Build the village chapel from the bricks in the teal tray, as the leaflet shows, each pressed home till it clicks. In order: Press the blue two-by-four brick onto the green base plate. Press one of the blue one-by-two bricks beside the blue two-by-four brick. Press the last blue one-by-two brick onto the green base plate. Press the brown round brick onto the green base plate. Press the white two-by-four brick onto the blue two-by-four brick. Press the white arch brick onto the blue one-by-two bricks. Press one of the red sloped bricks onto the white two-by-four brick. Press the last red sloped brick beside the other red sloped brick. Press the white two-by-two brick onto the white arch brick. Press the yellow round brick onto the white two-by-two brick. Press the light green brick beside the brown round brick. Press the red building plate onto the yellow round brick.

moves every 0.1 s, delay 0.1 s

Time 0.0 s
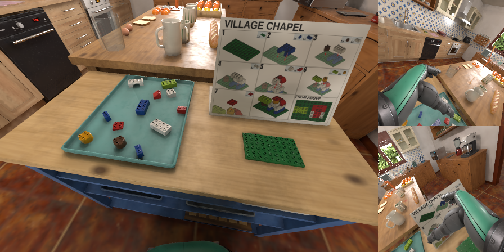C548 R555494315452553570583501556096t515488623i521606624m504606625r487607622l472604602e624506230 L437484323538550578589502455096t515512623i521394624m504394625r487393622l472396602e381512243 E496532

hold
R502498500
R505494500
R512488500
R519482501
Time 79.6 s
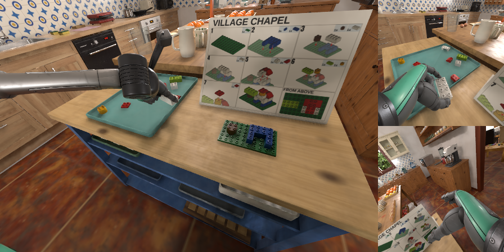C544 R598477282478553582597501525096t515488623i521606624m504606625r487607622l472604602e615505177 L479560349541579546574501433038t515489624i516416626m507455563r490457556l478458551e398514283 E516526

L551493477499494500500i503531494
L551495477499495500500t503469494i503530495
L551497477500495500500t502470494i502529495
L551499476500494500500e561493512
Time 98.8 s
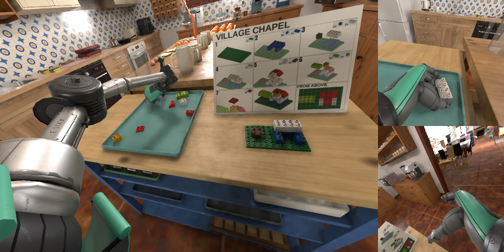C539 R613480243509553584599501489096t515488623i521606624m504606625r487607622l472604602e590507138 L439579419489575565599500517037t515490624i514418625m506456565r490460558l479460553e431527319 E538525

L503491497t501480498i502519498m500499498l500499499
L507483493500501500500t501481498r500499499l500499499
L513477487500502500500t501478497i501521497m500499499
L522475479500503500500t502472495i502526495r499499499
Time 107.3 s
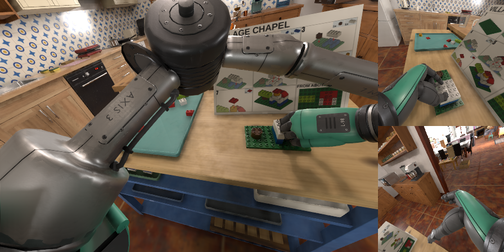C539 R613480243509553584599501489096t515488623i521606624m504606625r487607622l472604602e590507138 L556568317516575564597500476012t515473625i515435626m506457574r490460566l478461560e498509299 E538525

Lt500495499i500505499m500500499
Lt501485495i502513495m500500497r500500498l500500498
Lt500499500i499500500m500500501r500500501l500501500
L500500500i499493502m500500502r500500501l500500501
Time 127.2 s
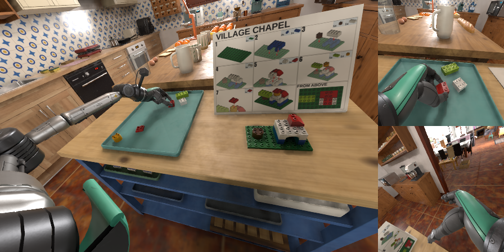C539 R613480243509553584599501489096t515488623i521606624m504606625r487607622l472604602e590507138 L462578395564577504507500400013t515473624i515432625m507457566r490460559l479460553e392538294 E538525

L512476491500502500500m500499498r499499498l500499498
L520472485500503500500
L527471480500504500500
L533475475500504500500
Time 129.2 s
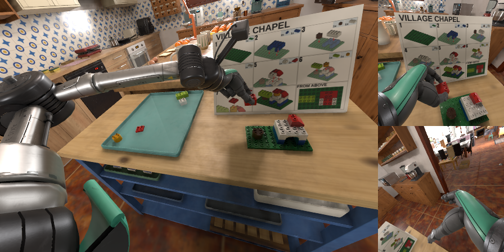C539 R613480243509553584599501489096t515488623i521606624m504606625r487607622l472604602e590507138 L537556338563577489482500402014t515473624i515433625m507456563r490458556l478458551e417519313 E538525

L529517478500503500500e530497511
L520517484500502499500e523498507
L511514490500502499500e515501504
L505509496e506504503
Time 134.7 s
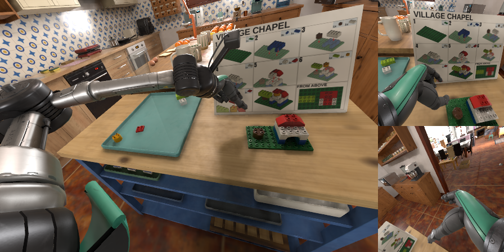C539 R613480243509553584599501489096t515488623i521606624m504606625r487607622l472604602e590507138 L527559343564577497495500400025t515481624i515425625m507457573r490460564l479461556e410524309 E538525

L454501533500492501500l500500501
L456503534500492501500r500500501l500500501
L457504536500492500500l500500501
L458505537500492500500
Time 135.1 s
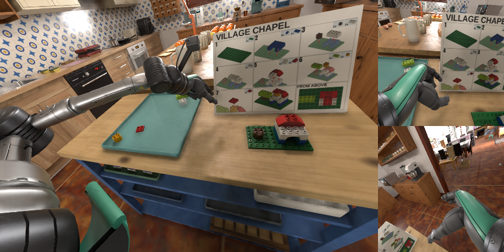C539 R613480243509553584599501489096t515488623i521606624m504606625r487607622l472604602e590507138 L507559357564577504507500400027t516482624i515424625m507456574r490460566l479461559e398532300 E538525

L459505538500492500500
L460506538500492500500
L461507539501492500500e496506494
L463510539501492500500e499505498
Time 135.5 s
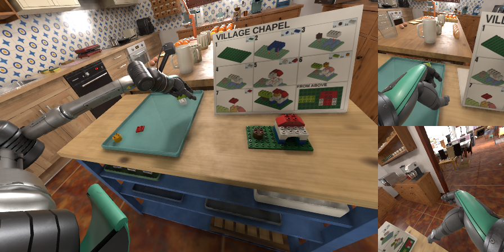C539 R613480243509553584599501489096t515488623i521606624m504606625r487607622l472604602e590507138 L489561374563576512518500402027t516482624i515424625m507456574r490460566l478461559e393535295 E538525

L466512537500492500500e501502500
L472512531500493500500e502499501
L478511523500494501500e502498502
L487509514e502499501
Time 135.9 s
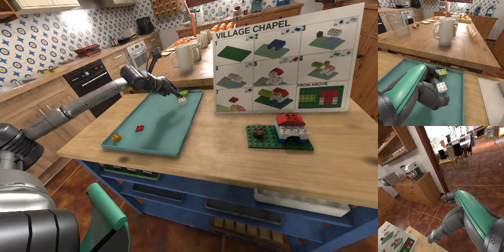C539 R613480243509553584599501489096t515488623i521606624m504606625r487607622l472604602e590507138 L474566390562576518529500404027t516482624i515424625m507456574r490460566l478461559e393536295 E538525

L494505507501498500500e501501501
hold
hold
hold
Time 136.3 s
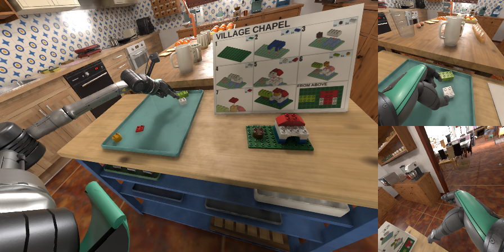C539 R613480243509553584599501489096t515488623i521606624m504606625r487607622l472604602e590507138 L470569394561576521532500405027t516482624i515424625m507456574r490460566l478461559e394536295 E538525

hold
L505505501
L511511503
L512517504
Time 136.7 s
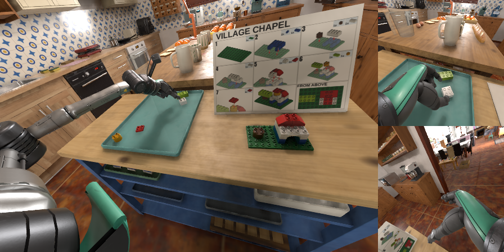C539 R613480243509553584599501489096t515488623i521606624m504606625r487607622l472604602e590507138 L472570395561577521532500405027t516482624i515424625m507456574r490460566l478461559e394536296 E538525

L511519503t500498500i500502500
L506517501t500496500i500504500
L502511500t500500501i500501500
L500505500500500500500t500494500i501506500m500500499r500500499
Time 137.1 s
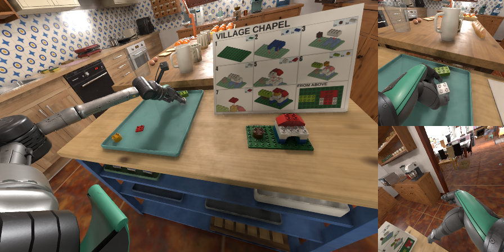C539 R613480243509553584599501489096t515488623i521606624m504606625r487607622l472604602e590507138 L476577396561577521532500405023t516480624i515426625m507456574r490460566l478461559e397534299 E538525

Lt500499500i500501500m499500500r500499500
Lt500495499i500504499r500499500
Lt500488498i501511498m500500497r500500497l501499498
Lt499497500i499503500m500500501r500501500l500500501
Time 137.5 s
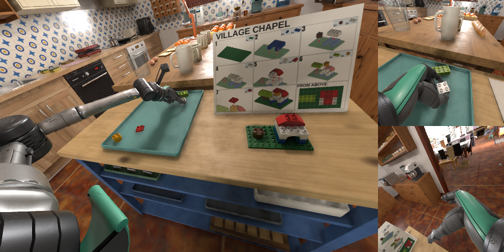C539 R613480243509553584599501489096t515488623i521606624m504606625r487607622l472604602e590507138 L476578396561577521532500405017t516476624i516430625m506456574r490459566l479461559e397534299 E538525

Lm500500501l500500501
Lt501491498i501509498m500500499r500500499l500500499
Lt502482495i503518495m500500497r500500497
Lt502479493i503521493m500500497l501499497
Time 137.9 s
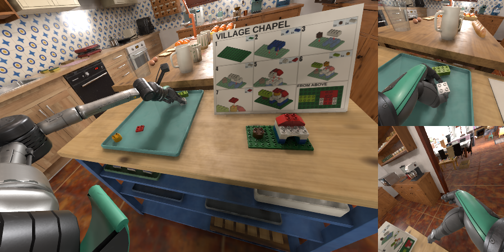C539 R613480243509553584599501489096t515488623i521606624m504606625r487607622l472604602e590507138 L476578396561577521532500405014t515474624i515432625m506456572r490460564l479461558e397534299 E538525

Lt502478494i503522493m500500497r500500497
Lm500500497r500500497l501499498
Lm500500497r500500497l500500498
Lt502478493m500500497r500500497l500500498
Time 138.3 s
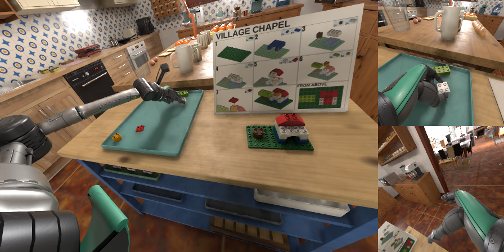C539 R613480243509553584599501489096t515488623i521606624m504606625r487607622l472604602e590507138 L476578396561577521532500405013t515473624i516432625m506456568r490460561l479460555e397534299 E538525

hold
Lm500500497r500499498l500499498
L500496499
L502491498500499500500
L506482494500496500500m500499499r499499499l500499498
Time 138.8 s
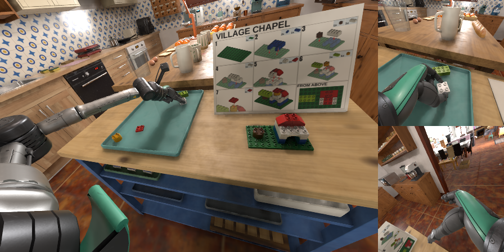C539 R613480243509553584599501489096t515488623i521606624m504606625r487607622l472604602e590507138 L476577395561577521533500405013t515473624i516432625m506456564r490459557l478459552e397534299 E538525

L511475489500494500500
L518471481500491500500
L525471474500489500500t503479493m500499499r500498499
L531474468500488500500
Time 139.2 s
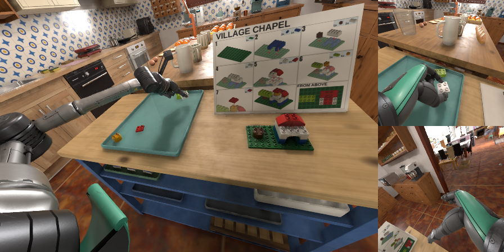C539 R613480243509553584599501489096t515488623i521606624m504606625r487607622l472604602e590507138 L482567389558576528543500410014t515473624i516432625m506455563r490458557l478458551e397533299 E538525

L535479465500488500500e518484516
L537484463500488500500e524480520
L538486462500488500500e531476520
L538490461499488501500e539474522
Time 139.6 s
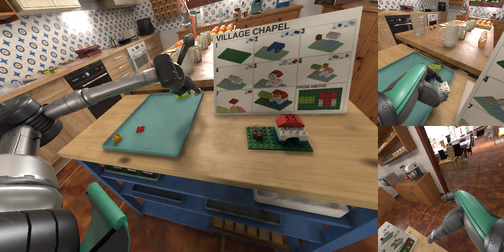C539 R613481243509553584599501489096t515488623i521606624m504606625r487607622l472604602e591507138 L496559375553576538559500419014t516473624i516432625m506455562r490457556l478458551e404528306 E538525

L539491461499488501500e546473522
L539494460500488500500e552476520
L539494460500487500500e556474516
L539496460499487500500
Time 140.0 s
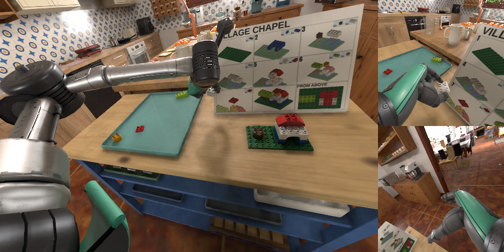C539 R613480243509553584599501489096t515488623i521606624m504606625r487607622l472604602e590507138 L512555358545576547573500431014t516473624i516432625m506455562r490457556l478458551e422517314 E538525

L540498460499488501500e564478506
L540499460499488501500e566471496
L539500460500488500500e567467486
L538502460500488500500e567469477
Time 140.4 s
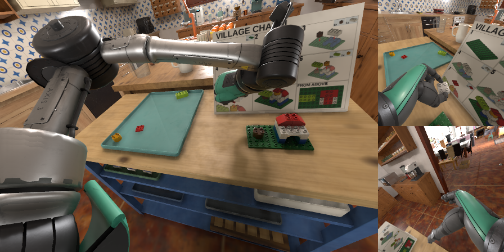C539 R613480243509553584599501489096t515488623i521606624m504606625r487607622l472604602e590507138 L528553341534577554584500446014t516473624i516432625m506455562r490457556l478458551e449505316 E538525

L538503461499488500500e564473470
L538506462499488500500e561486469
L536509463500488500500e557500472
L532514467500489500500e550509475
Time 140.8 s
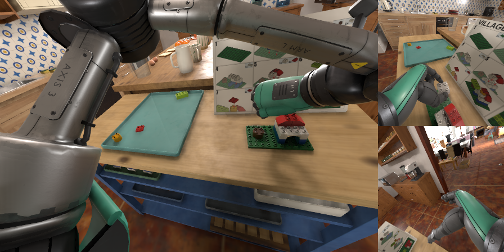C539 R613480243509553584599501489096t515488623i521606624m504606625r487607622l472604602e590507138 L544555325524576560593500463014t516473624i516432625m506455562r490457556l478458551e478495305 E538525

L527517472499491500500
L519518481499493500500e529521490
L511515489500496500500e516521499
L505510495500498499500e506516504
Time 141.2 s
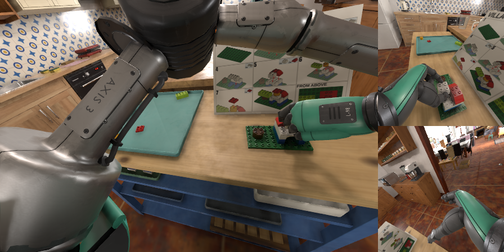C539 R613480243509553584599501489096t515488623i521606624m504606625r487607622l472604602e590507138 L554563314515577563597501476014t516473624i516432625m506455562r490457556l478458551e496502297 E538525

L501505498e502508503
Le500501501
hold
hold
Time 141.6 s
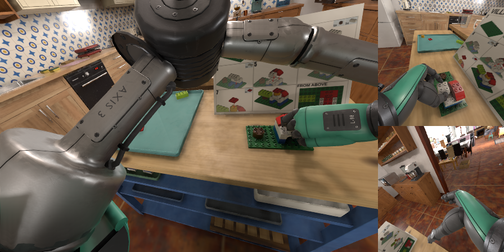C539 R613480243509553584599501489096t515488623i521606624m504606625r487607622l472604602e590507138 L555565313515576563597500477014t516473624i516432625m506455562r490457556l478458551e498506297 E538525

L500501500
hold
hold
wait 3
L503501504500498500500
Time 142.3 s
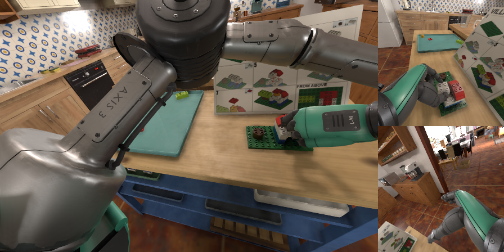C539 R613480243509553584599501489096t515488623i521606624m504606625r487607622l472604602e590507138 L555565314515577563597500477014t516473624i516432625m506455562r490457556l478458551e498506297 E538525

L505502508500497500500
L505503507500498500500
L503503505500499500500
L501503503
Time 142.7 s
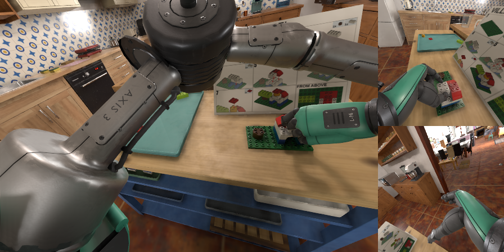C539 R613480243509553584599501489096t515488623i521606624m504606625r487607622l472604602e590507138 L557566316513577563598500480014t516473624i516432625m506455562r490457556l478458551e499508297 E538525

L500504501
L501504500
L502503499
L500501498
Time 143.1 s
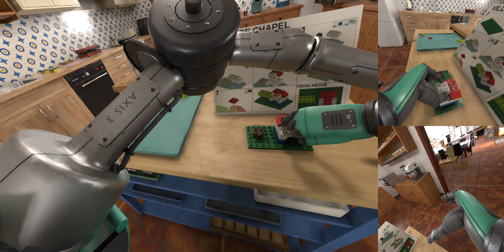C539 R613480243509553584599501489096t515488623i521606624m504606625r487607622l472604602e590507138 L558568317513577563598500480014t516473624i516432625m506455562r490457556l478458551e500509297 E538525

L498501499
hold
L498501502
L499501502e499504503
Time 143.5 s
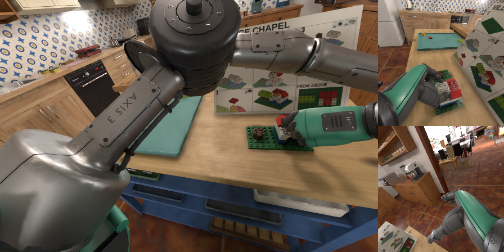C539 R613480243509553584599501489096t515488623i521606624m504606625r487607622l472604602e590507138 L557568316513577563598500480014t516473624i516432625m506455562r490457556l478458551e500509297 E538525

L501502502e501507503
L501504501
L500506499
L500509499
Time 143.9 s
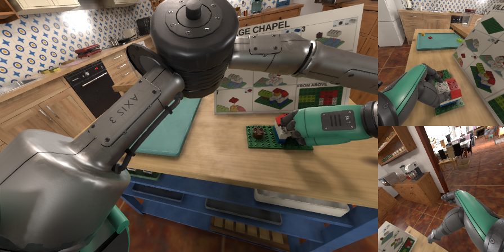C539 R613480243509553584599501489096t515488623i521606624m504606625r487607622l472604602e590507138 L557568317513576563598500480014t517473624i517432625m506455562r490457556l478458551e500510298 E538525

L500512500
L501510500
hold
L500509501
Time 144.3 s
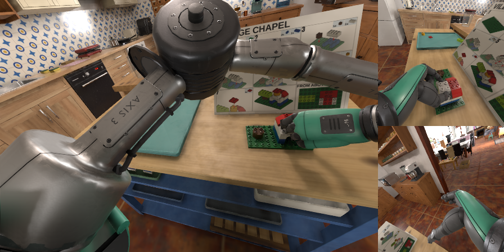C539 R613480243509553584599501489096t515488623i521606624m504606625r487607622l472604602e590507138 L558570317513576564598500480014t519473624i517432625m506455562r490457556l478458551e501511298 E538525

hold
hold
L501505501
L501502501t499484496i501517495
L501501501t499495499i500506499
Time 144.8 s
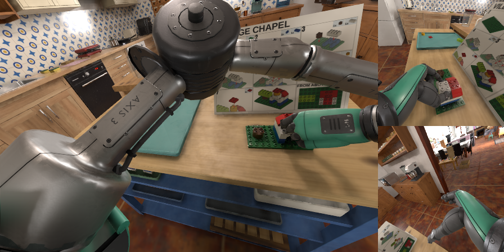C539 R613480243509553584599501489096t515488623i521606624m504606625r487607622l472604602e590507138 L557569317513576564598500480014t519473623i517432625m506455562r490457556l478458551e500511298 E538525

L500501501t500501500i501500500
L500501501t501501500i501499500
L500500501t501502500i500499500
L500500500i500498500
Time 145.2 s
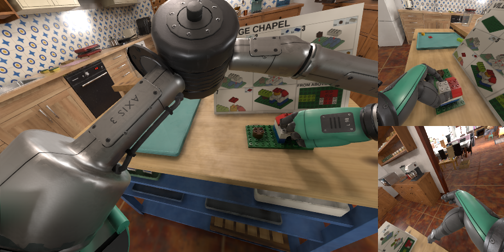C539 R613480243509553584599501489096t515488623i521606624m504606625r487607622l472604602e590507138 L557569316513577563598500480017t519475624i518430625m506455562r490457556l478458551e500511298 E538525

Lt500502500
Lt500501500
Lt498503500i499500500m500501504r500502504l500501503
L500499500t497503501i498499500m500502507r500501503
L500497500m500502507r500502507l501502506
L498493501t498501500m500500506l500501503
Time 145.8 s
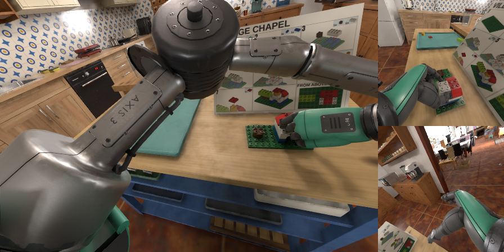C539 R613480243509553584599501489096t515488623i521606624m504606625r487607622l472604602e590507138 L557569316513577563598500480021t518478624i517428625m506456566r490458559l478459553e500511298 E538525

L494486505500502500500i499499500m500500505r500500504l500500503
L490481510500504500500t498501500r500500502l500500502e485479503
L481479517500506500500t499501500r500500502e476468503
L472480524500508500500i500499500e465467508
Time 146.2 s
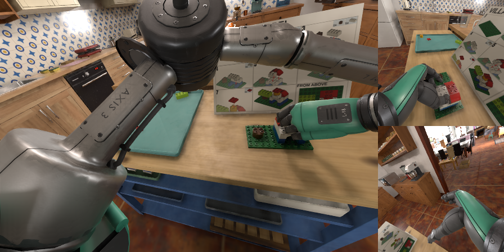C539 R613480243509553584599501489096t515488623i521606624m504606625r487607622l472604602e590507138 L555564319515577563597500477022t516479624i515427625m506457573r490459564l478460557e496506299 E538525

L465485530499509501500l501500501
L462488534499510501500t500501500
L459492535499511500500
L457493534499510500500t500501500i500499500l500501501
